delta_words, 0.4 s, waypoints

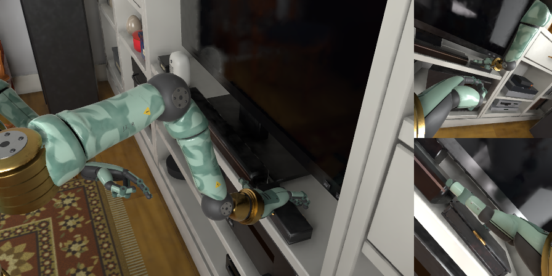R 159 590 600, 39 90 20, 80 -44 41, 57, tips 103 18 36, 18 85 106, 3 90 105. L -165 537 580, 37 37 -85, -90 -10 -43, 0, tips 28 -65 80, 24 -93 101, 4 -34 54. Camera 603, 0 55 84, 100 0 0

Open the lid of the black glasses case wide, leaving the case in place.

R right 4 up 19 near 11 tipnear 7 cw 4 tipleft 15 open 3t500500500i500504498 L right 0 tipaway 0t500500500i500500500m500500501
